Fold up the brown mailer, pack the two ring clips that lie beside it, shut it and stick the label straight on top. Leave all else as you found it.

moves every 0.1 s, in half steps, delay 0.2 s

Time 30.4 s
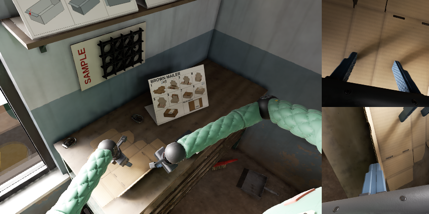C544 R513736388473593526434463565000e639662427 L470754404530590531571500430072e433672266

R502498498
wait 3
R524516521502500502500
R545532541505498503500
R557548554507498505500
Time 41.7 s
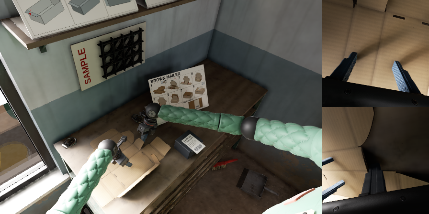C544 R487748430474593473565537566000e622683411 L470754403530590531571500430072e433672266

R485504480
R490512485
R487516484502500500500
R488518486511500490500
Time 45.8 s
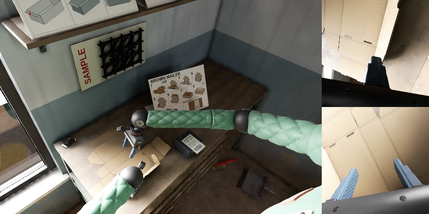C544 R471741406471591472437504577072e613676415 L478737352478594527567535435000e423662234

R501552496
R502540502
R504528499500500500500
R502516502
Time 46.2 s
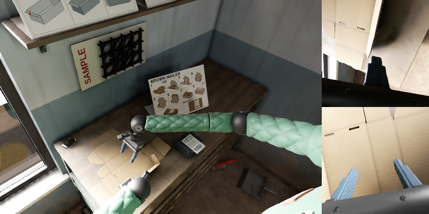C544 R471751405471591470428500570072e611678413 L478737348473593526566537435000e424662232

R502514500
R504514497
R504520497
hold
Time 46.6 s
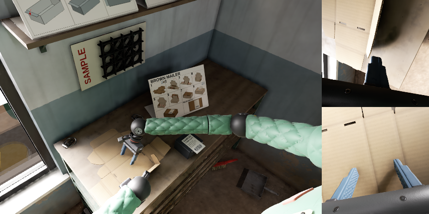C544 R470754405471591470428500570072e611679412 L479737348473593526566537435000e423662232

hold
hold
hold
L499532504509500509500
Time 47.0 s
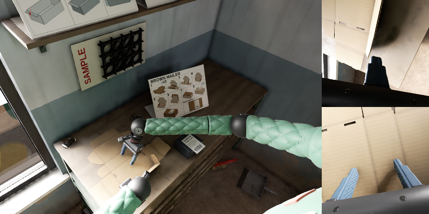C544 R470754405470591470428500570072e611679412 L479737348473593526566537435000e424662232

L493562509517500518500e518532501
R504520497 L490572514515502516500e519532507
L485556519510500511500e514524510
L471532521510488500500
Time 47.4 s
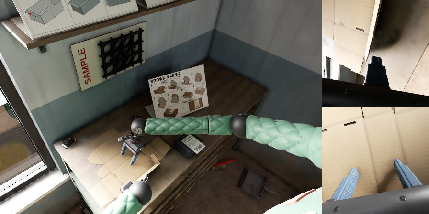C544 R470754405470591470428500570072e611679412 L477746349467589532563546438000e426667232

L461510522513476492500
L458496527514470488500
L465492534512468488500
L477486544512468488500
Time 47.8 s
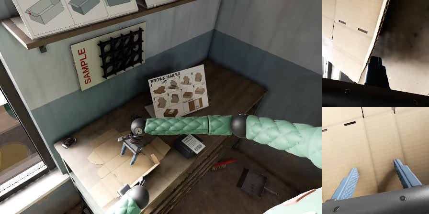C544 R470754405470591470428500570072e611679412 L471752354464586535570550449000e428669231

L491480548514468488500
L508480547516470485500
L517486542518474483500e516522522
L519492531514478484500
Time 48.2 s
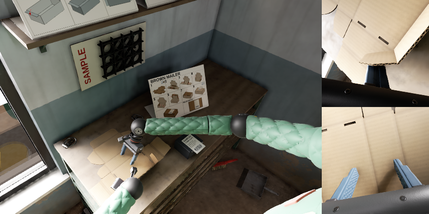C544 R470754405470591470428500570072e611679412 L467749363464587535584546471000e431674235

L517494520508484485500
L519498515504486485500
L519498515504486485500
L525500516505480481500
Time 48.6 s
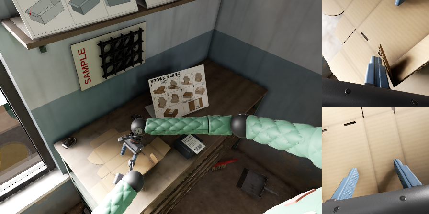C544 R470754405470591470428500570072e611679412 L470748368469588537592537488000e433677237

L529502514506474477500
L530504509506472475500
L527506506506470477500
L523506504509470480500
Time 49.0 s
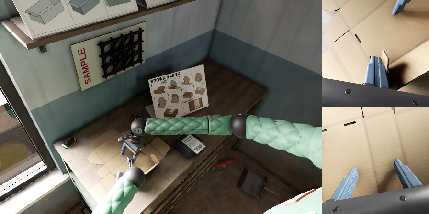C544 R470754405470591470428500570072e611679412 L474749371477590536597524504000e437682237

L518504499509470482500e519522495
L499492492504476485500
L482478489498484486500
L471472486494486487500
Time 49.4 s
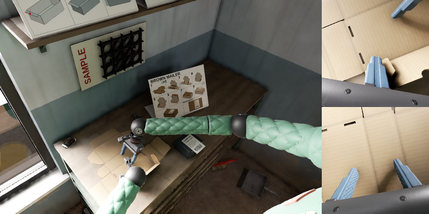C544 R470754405470591470428500570072e611679412 L478750372482591537596509525000e440686235

L471468484492486487500
L483458482492486487500
L493446483492484489500
L501442482491482491500
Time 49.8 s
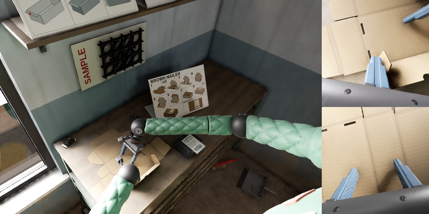C544 R470754405470591470428500570072e611679412 L472744369487594531594501535000e438682233

L501446482491484491500
L500466490493490495500
L501486496
hold
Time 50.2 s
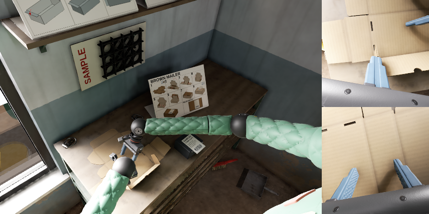C544 R470754405470591470428500570072e611679412 L472734365491597524589497546000e436680233

hold
hold
hold
L468510491495494497500
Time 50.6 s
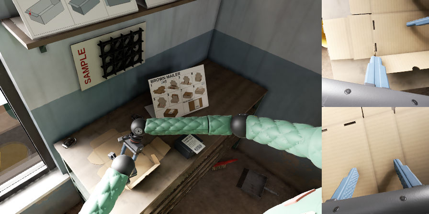C544 R470754405470591470428500570072e611679412 L472733365490597523589497546000e436680233

L434522482491486493500e488484490
L411530474487480492500e486480486
L408530472485480492500e489484492
L404534471484478490500e491488493
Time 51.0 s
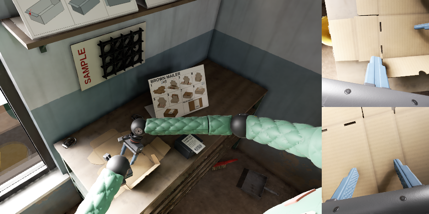C544 R470754405470591470428500570072e611679412 L461737362492598517584497554000e434677230

L406534472484478490500e491490497
L409534474487480492500
L419536474487482494500
L440540481489486496500
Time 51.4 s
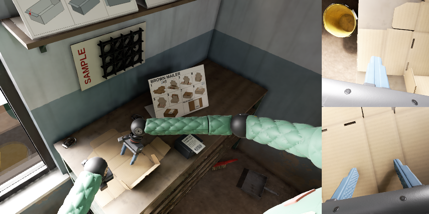C544 R470754405470591470428500570072e611679412 L443744357497600507576498565000e432675228

L466542489493490497500
L488536498
L500526502
L509514507
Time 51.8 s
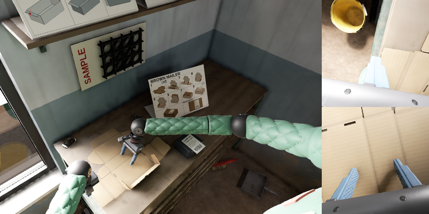C544 R470754405470591470428500570072e611679412 L432753354500600500570499572000e433676229

L514502510
L511496508
hold
L509490507
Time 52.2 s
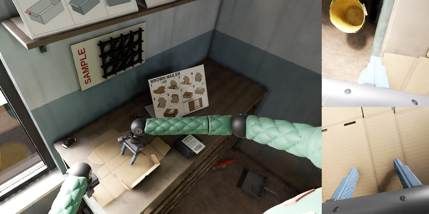C544 R470754405470591470428500570072e611679412 L433756354500600500570500572000e434677230

L509482507
L511468508
L514456512
L519454515
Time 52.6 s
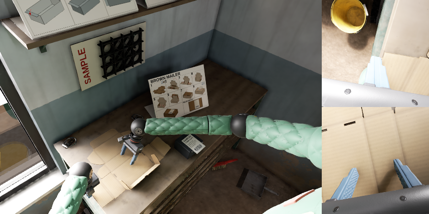C544 R470754405471591470428500570072e611679412 L433755354499600499570501572000e433677230

L522456521
L528456526
L531462531
L536470535e502504536
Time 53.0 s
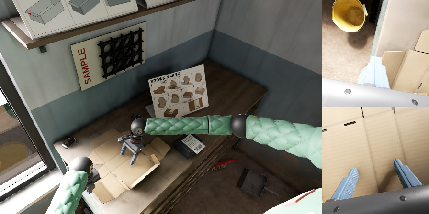C544 R470754405470591470428500570072e611679412 L435745357499600499570501572000e432675232

L533476531
L512478510
L491480493
L480496515
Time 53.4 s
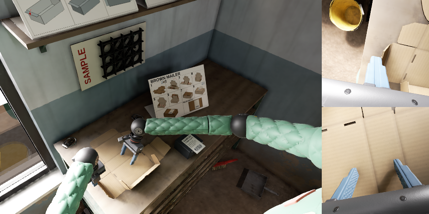C544 R470754405470590469428500570072e611679412 L441739363500600500570500572000e432675237

L486522553
L492542576
L494550574
L496554549
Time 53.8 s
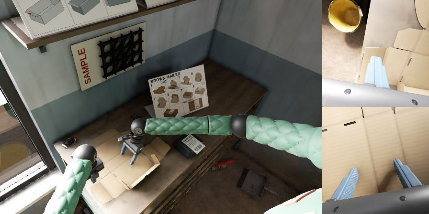C544 R470754405470591470428500570072e611679412 L437741369500600500570500571000e434677245

L499550520
L500534502
hold
hold
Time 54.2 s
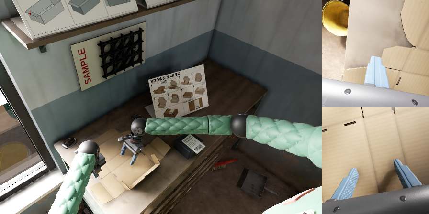C544 R470754405470590470428500570072e611679412 L436753377500600500570500572000e438681251

hold
L502508500
L504516501
L509514507498500500500
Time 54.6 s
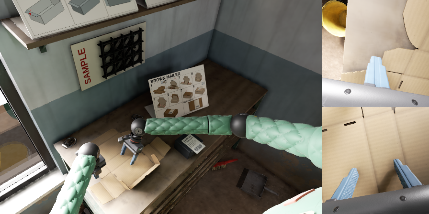C544 R470754405470591470428500570072e611679412 L436753377500600501570500572000e438681251

L512504510
L511498508
hold
L507492505e498496512
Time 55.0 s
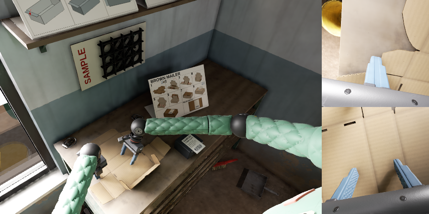C544 R470754405470591470428500570072e611679412 L437755378500600499570501572000e439682253

L507486505
L509476507
L511470508
L514466510
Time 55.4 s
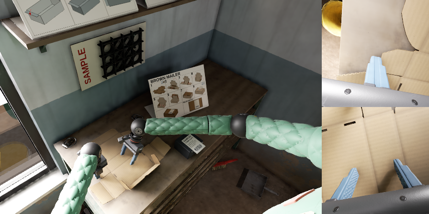C544 R470754405471591470428500570072e611679412 L437754378499600499570501572000e438681253

L516466514
L519468517505500495500
L519472517509500493500
L504486501516500485500
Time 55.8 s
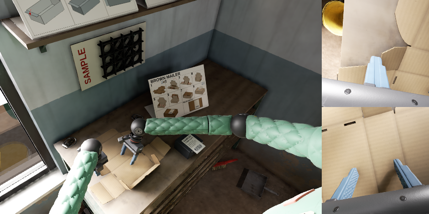C544 R470754405470591470428500570072e611679412 L439747380500600500570500572000e437680254

L487500482521500478500
L477528471525500476500
L478548475525500478500
L494546491520500483500
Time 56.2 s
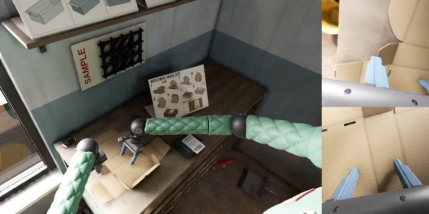C544 R470754405470590470428500570072e611679412 L437747378513598513569482570000e437681245

L507522509513500490500
L519502517511500490500
L521490519511500490500
L522480521507500493500
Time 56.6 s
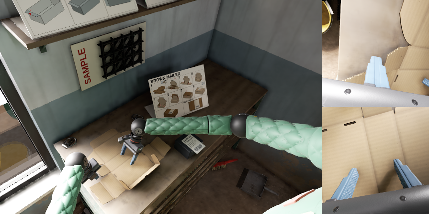C544 R470754405470591470428500570072e611679412 L437754378522595522566469568000e440685241

L526474526
L534478533502500500500e504502536
L536478535
L536480537
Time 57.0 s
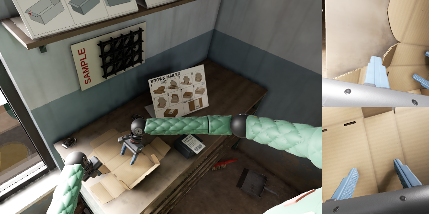C544 R470754405471591470428500570072e611679412 L441750382526593526565463567000e441685244

L536486535
L528496526
L519504515
L516512512
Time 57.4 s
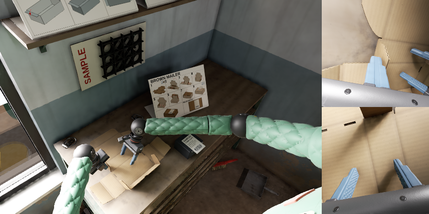C544 R470754405470591470428500570072e611679412 L448747390526593527565463567000e442687249

L519516515498500500500
L516518514489500510500
L512516510481500519500
L509514509475500524500
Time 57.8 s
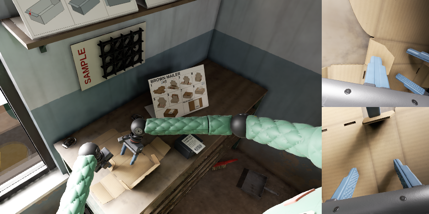C544 R470754405470591470428500570072e611679412 L451750393525593526565464567000e444688254

L509512507475500524500
L505508503484500517500
L502500500
L490468489505500495500
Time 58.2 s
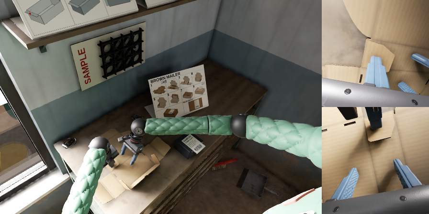C544 R470754405470590470428500570072e611679412 L453754394510599510569486571000e445686263

L480436479512500488500
L476416475507500493500e469472471
L483422480498500500500
L491448491
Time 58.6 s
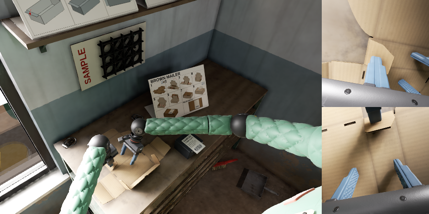C544 R470754405470590470428500570072e611679412 L450746392513598514568481570000e440683257

L500478498
hold
hold
hold
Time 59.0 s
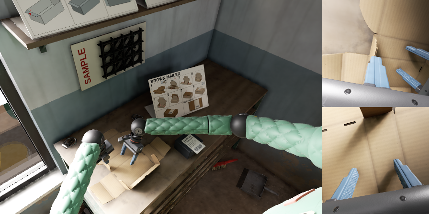C544 R470754405470591470428500570072e611679412 L448737390512598512569483571000e438681257

hold
hold
R503500495
R503478495 L502498500500500502500
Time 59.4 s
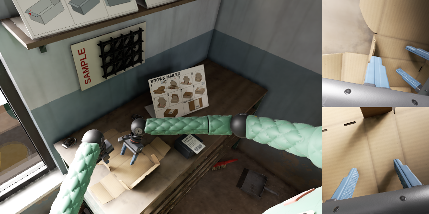C544 R470754405470591470428500570072e611679412 L448737390513598512569482571000e438681257

R501446496
R506420501502500498532 L510494496500500502540
R516420514506498487500 L533488493496500503540
R527434528510498476500 L561486490495500507540
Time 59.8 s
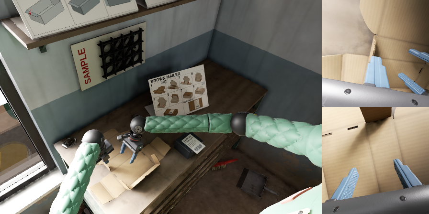C544 R471743405472591471429501570072e612677415 L449737390512599512569483571000e438681256

R533456543513498470500e460444529 L579490489491500509540
R541474552515496467500 L591500487489500510540
R542486558515496467500 L591512487487500510540
R543494556513496468500 L585524486490500512540
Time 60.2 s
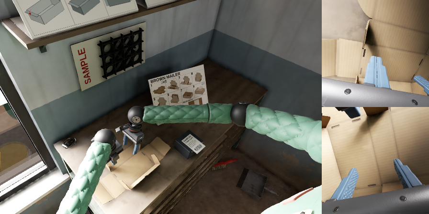C544 R477735413490597478428508569072e608666421 L463736388506600507569491571021e440683259

R540500550513498470500 L567544491491500509536
R535506541510498476500 L541560493493500505500
R520504523506498487500 L519562495496500503500e521516519
R507500509503500495500 L506552497
